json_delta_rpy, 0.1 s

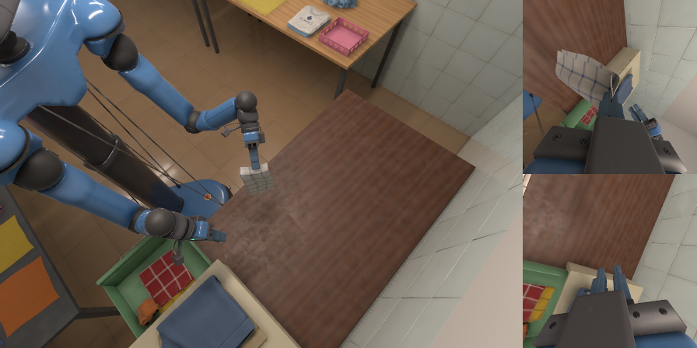R 526 -207 369, 51 15 -85, 83 17 53, 16. L 563 66 382, 32 -72 -62, 26 -56 79, 2. Base. Camera 779 -318 1232, -20 38 -90, 95 30 -8

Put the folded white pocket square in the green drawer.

{"left": {"grip": 0.00}, "base": {"forward": -20.2, "left": -15.9, "turn_left": -2.7}}
